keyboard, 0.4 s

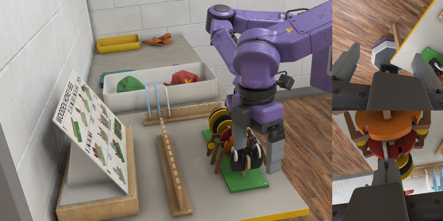R 180 535 1011, -8 86 50, -99 -1 -13, 6. L 144 400 607, 0 100 0, -43 0 90, 94. Base. Camera 688, -4 42 90, 100 10 0

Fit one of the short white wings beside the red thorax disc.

R> r3 z15
